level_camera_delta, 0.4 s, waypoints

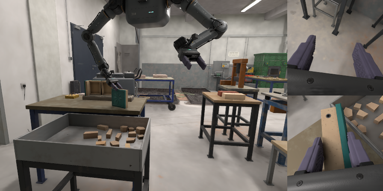R -214 202 1381, 65 58 -48, -60 0 -80, 44. L 253 -1 783, 21 57 -79, -97 0 -25, 68. Base. Camera 1141, 0 18 98, 100 -1 0

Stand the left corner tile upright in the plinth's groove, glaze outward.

R500480500500500500490 L500500500 B500500500
